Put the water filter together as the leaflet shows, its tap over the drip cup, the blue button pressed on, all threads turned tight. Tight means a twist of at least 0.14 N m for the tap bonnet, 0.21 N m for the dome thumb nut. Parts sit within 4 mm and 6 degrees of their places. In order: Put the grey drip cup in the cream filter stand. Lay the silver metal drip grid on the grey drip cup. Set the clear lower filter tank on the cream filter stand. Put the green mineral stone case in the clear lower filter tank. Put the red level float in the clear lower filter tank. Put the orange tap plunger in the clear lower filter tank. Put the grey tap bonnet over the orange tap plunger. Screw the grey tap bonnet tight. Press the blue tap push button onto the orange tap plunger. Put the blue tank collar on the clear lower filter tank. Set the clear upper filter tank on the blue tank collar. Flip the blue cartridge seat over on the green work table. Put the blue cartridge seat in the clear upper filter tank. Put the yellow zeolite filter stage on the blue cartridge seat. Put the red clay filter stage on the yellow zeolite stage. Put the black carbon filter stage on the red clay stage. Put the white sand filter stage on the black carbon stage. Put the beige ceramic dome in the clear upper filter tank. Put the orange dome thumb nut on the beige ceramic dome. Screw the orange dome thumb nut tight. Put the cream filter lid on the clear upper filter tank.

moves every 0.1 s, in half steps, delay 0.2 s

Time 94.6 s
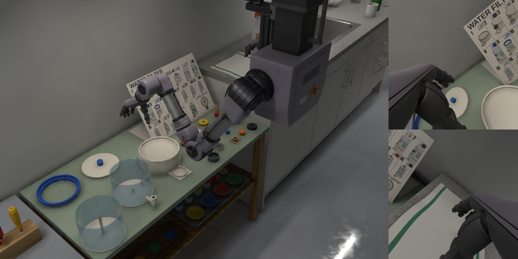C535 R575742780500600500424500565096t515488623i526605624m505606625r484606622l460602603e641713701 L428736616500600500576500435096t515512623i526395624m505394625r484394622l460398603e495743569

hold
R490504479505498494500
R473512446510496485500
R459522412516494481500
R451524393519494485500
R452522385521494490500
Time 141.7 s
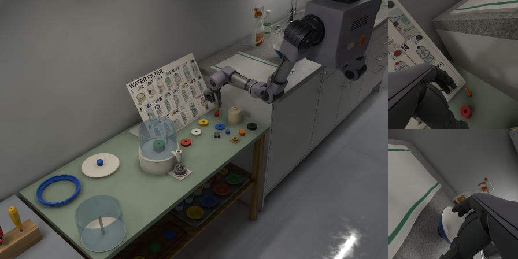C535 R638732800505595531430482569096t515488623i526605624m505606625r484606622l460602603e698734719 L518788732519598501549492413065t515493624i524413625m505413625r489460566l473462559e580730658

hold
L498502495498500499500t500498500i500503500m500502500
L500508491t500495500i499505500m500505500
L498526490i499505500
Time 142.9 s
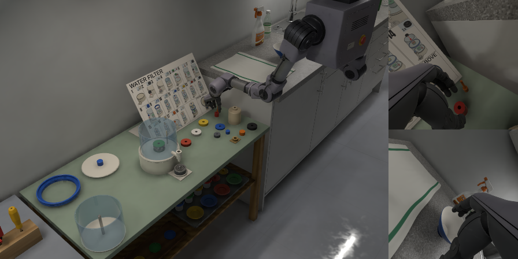C535 R638732801506595531430482569096t515488623i526605624m505606625r484606622l460602603e698734719 L519798733519598501549491413044t515482624i523423625m505423625r489460565l473462559e579730659

L501518498t500498501i500503501m500503501
L501530498t500492500i499508500m500508500
L500534500t500490500i499510500m500510500
L500526500t500495500i499505500
L500514500t500496500i500505500m500505500
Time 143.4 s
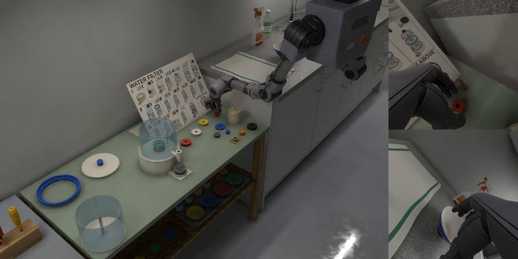C535 R638732801506595531430482569096t515488623i526605624m505606625r484606622l460602603e698734719 L519801732520598501548491413037t515479625i523427625m505427625r489460566l473462560e578729659

Lt500499500i500501500m500501500
Lt501487496i499507498m500505498r500500499l500500499
Lt500499500i500501500m500501500r500500501l500501500
L500502500t500497499i500502500m500502500r500500501
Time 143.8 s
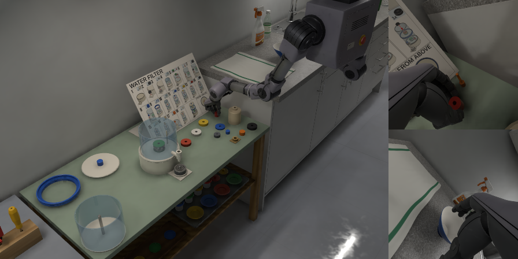C535 R638732801506595531430482569096t515488623i526605624m505606625r484606622l460602603e698734719 L519805732519598501549491413023t515473625i522434625m505434625r489460566l473462560e577729660

Lt501485496i499508498m500508497r500500498l500500498
Lt503471489i499514495m500513494
Lt503471488i499514495m500513494r500500497l500500497
L498496499t502476491i499512496m500512495r500500497l500500498
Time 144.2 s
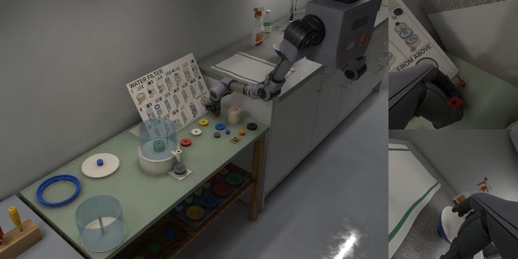C535 R638732801506595531430482569096t515488623i526605624m505606625r484606622l460602603e698734719 L519805733519598501549491413019t515470624i522436625m505436625r489460566l473463559e577729660

L493474492502498501500t502478492r500500497l500500498
L481452479504496500500t501480493i499511497m500511496r500500497l500500498
L463434453509494500500t502480493i499510497r500500497l500500498
L444430428513492500500t501481493m500510496l500499498
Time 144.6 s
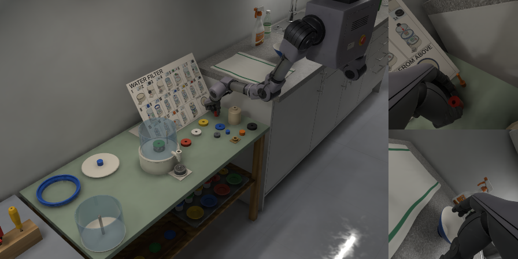C535 R638732801506595531430482569096t515488623i526605624m505606625r484606622l460602603e698734719 L518803732519598502549492413017t516468624i522437625m505436624r489460562l473463556e577729659

L436428412515490501500t502482494r500499497l500499498
L437434411514490503500i499509497l500499498
L439436412513490506500m500510496l500499498
L439438407512490508500r500499499
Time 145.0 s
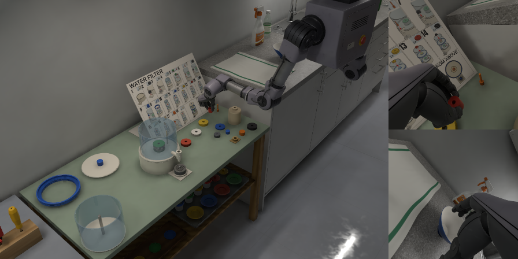C535 R638732801506595531430482569096t515488623i526605624m505606625r484606622l460602603e698734719 L508789719518598511554499416017t515468624i522437625m505436625r489460558l473462553e574733644

L439438407508492506500t501483494l500499499
L435438405506492505500r500499499l500499499
L435438410503494504500
L437440411498494499500
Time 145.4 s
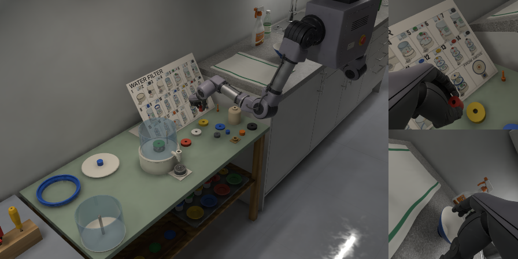C535 R638732801506595531430482569096t515488623i526605624m505606625r484606622l460602603e698734719 L495776701512597519559509420017t515468624i522437625m505436625r488458557l472461551e566730621

L435438407496496496500
L433438406496496491500
L436440408494494490500
L435444405492492489500
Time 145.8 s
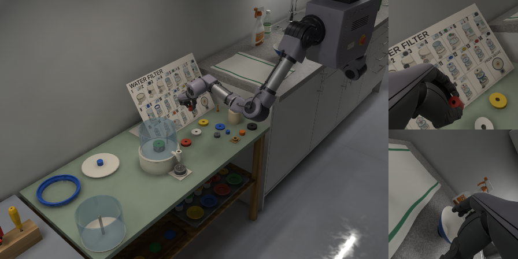C535 R638732801506595531430482569096t515488623i526605624m505606625r484606622l460602603e698734719 L482763682511597520562508422017t515468624i522437625m505436625r488458556l472460551e553718600

L435454403488490492500
L433464402489488495500
L436478404488484496500
L442492406489484499500
